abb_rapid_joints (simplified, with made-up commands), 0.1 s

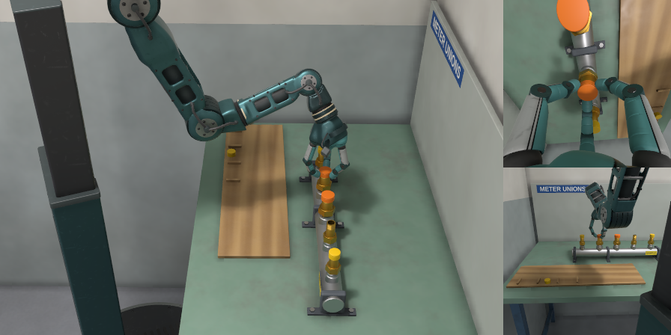R joints 9 17 95 -31 -86 -133, 499 -123 965, 0 0 -100, -48 88 0, 27, tips 0 -21 152, 20 11 152, -19 11 152. Torso joints 811. Base. Camera -158 -1288 1960, 29 75 -60, 93 -36 0
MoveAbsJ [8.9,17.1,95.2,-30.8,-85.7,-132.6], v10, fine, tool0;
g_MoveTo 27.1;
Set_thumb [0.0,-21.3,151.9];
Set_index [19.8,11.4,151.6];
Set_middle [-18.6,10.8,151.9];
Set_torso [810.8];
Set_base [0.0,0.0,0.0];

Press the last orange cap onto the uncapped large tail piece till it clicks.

MoveAbsJ [8.9,17.2,94.5,-30.8,-85.3,-132.4], v30, fine, tool0;
g_MoveTo 28.6;
Set_thumb [0.0,-22.3,150.9];
Set_index [20.8,11.4,150.6];
Set_middle [-19.6,11.7,150.9];
Set_base [0.1,0.0,0.0];
